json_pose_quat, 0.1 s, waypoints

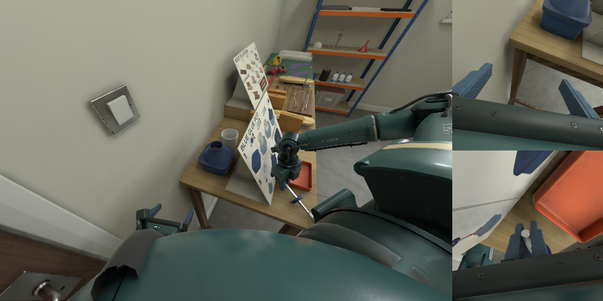R 281 -391 887, -23 -2 -97, 8 -100 0, 11. L 373 26 907, 69 -50 -52, -59 -80 -1, 110. Base. Head -27 46. Camera 101 -37 1429, 62 -32 -72, -45 -89 0
{"right": {"position": [0.281, -0.391, 0.887], "rotation": [0.005, 0.993, 0.038, -0.115], "gripper": 0.011}, "left": {"position": [0.373, 0.026, 0.907], "rotation": [0.150, 0.827, -0.274, 0.467], "gripper": 0.110}, "base": [0.000, 0.000, 0.000], "head": [-0.471, 0.802]}

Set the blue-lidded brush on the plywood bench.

{"right": {"position": [0.281, -0.391, 0.878], "rotation": [0.005, 0.993, 0.038, -0.113], "gripper": 0.000}, "left": {"position": [0.374, 0.026, 0.907]}, "head": [-0.469, 0.801]}
